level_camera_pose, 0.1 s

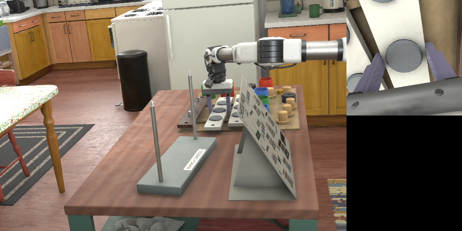R 122 608 1840, 0 100 0, -97 0 24, 60. Base. Camera 1501, -3 31 95, 99 10 0
R531652710500600500403500524060 B500500500

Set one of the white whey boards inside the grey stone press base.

R531647710500600500403500524054
